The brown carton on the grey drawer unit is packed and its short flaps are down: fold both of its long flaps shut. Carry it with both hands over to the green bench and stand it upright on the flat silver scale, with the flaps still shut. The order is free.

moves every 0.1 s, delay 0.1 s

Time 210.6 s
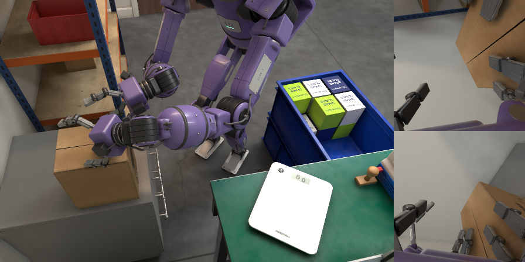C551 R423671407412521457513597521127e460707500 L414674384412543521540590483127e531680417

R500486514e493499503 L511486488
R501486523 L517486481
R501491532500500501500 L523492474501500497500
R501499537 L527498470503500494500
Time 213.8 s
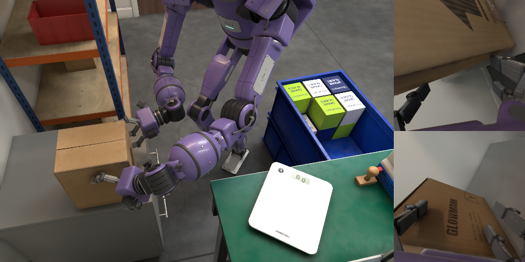C551 R426717422410514459505598521126e464717530 L432718369428566523566575494126e536680415

R503495493 L496497508
R503491493 L496492508
R502486494 L496487508
R503484494 L496486508
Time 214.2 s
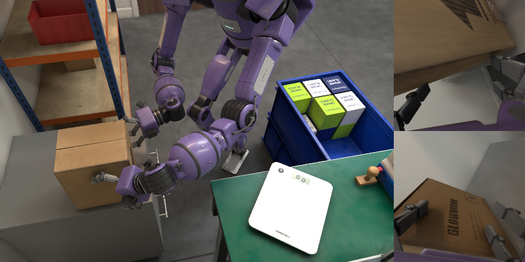C551 R426716422410514459506598520126e465717529 L432717369428566524566575494126e536680414

R503486494 L496487508
R503489493 L496490508
R502493494 L496494508
R503496494 L496497508502500500496
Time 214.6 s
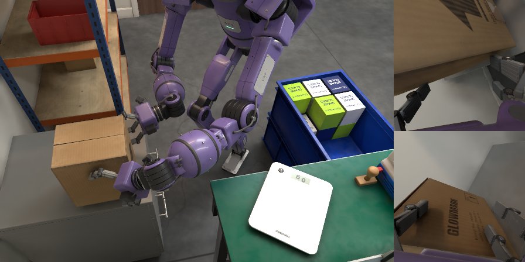C551 R426711422410515459507598520126e464717529 L433712369429566523567574494125e536679413

L496499508502500500509
L496500508
hold
hold
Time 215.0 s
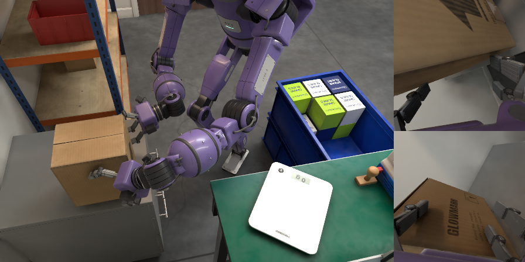C551 R426710422410515459507598520126e464717528 L433711369429566523567574494125e537679413

L496499508502500501490
L496499508502500501497
hold
hold
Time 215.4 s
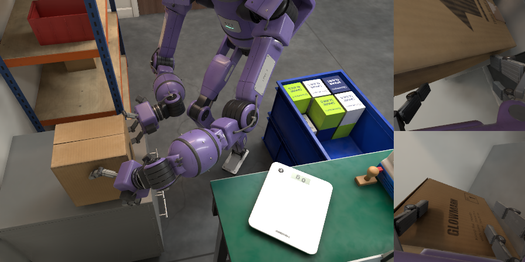C551 R426710422410514459506598520126e464717528 L433711369428566523567574494125e537679413

hold
L495499508502500500490
L495499508502500500490
R503497494 L496499508503500501497
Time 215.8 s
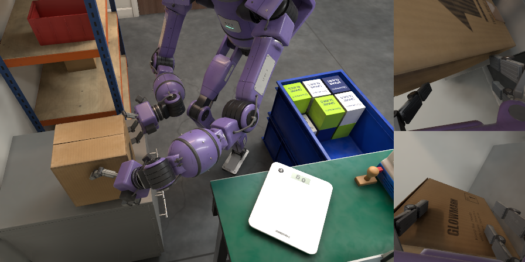C551 R426710422410515459507598520126e464717528 L433711369429566523567574493125e537679413

R505495493499497501500 L501496508503499501500
R509491491499496501500 L506493507503497500500
R514488490498495501500 L511489507503496500506
R516484490498494501500 L516485506502495501500e523511500
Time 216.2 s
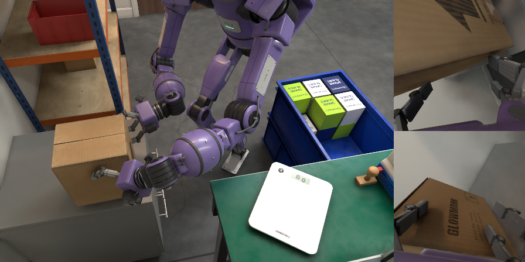C551 R427709421411515457506598521126e464717528 L435710369428566522567574494123e539680413

R519481489499492500500 L522483505502494501500
R522478488499491500500e496498494 L526480504503493501500
R525475487498491500500e496498491 L531476504503492502497
R528473485498490500500 L536473503502491502500
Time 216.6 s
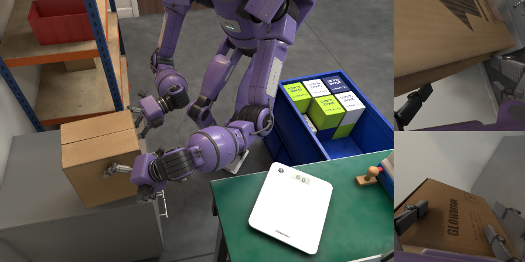C551 R434702419415515449504598521126e463716528 L446703367427567515568574501126e551684412

R531471484498488500500 L540472503502490502500
R532470483498487500500 L541471503502489502500
R533470483498487500500 L541471503502489502500
R534471482498488500500 L542472503502489502500
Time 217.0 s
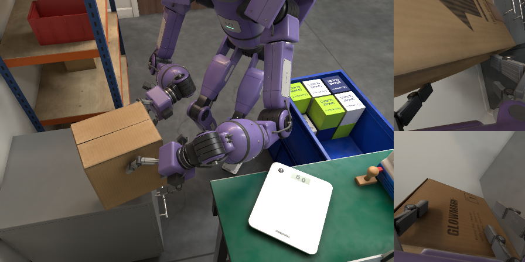C551 R445690414424515436501598522126e462716524 L465691365425566503566574512126e568688413

R536472481498487500500 L542473503502489502500
R537473481498487499500e499494479 L543475503502489502500
R537475481498486499500e499493477 L543476503501488502500
R538476480498486499500 L544477503501488502500
